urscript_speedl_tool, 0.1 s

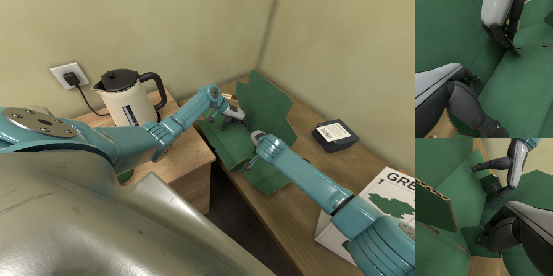R 221 568 372, 40 91 12, -23 -3 97, 0, tips 15 42 124, 16 54 125, 7 45 63. L 129 581 492, 10 99 0, -99 10 -4, 72, tips 16 12 123, 15 -106 124, 6 -43 74. Base. Head 38 53. Camera 617, 0 80 60, 100 0 0

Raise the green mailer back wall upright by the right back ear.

speedl(in_tool([0.000, 0.000, 0.000, 0.00, 0.00, 0.00]), a=5) # right
rq_move(255) # right
set_thumb([0.000, 0.000, 0.000]) # right
set_index([0.000, 0.000, 0.000]) # right
set_middle([0.000, 0.000, 0.000]) # right
speedl(in_tool([-0.003, -0.002, 0.004, 0.00, 0.00, 0.00]), a=5) # left
rq_move(63) # left
set_thumb([0.000, 0.000, 0.000]) # left
set_index([0.000, 0.000, 0.000]) # left
set_middle([0.000, 0.000, 0.000]) # left
set_base([0.000, 0.000, 0.00])
set_head([0.00, 0.00])
